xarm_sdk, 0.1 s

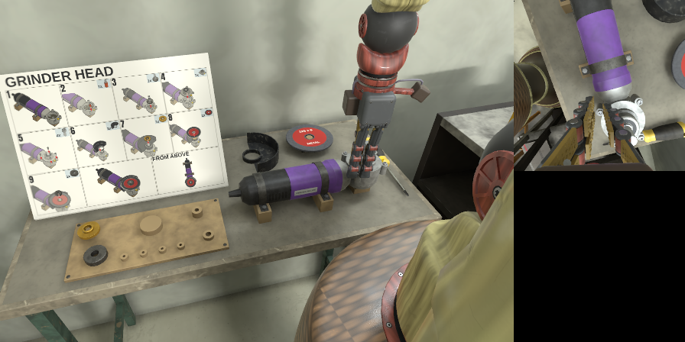R 398 -140 898, 0 0 -100, 92 -38 0, 16. Camera -31 256 1345, 71 -29 -64, -39 -92 -2
arm.set_servo_cartesian([397.9, -140.4, 898.4, 179.8, 0.1, 67.4])
arm.set_gripper_position(102)

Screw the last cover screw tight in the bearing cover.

arm.set_servo_cartesian([400.6, -140.0, 920.4, 179.9, 0.1, 67.7])
arm.set_gripper_position(105)
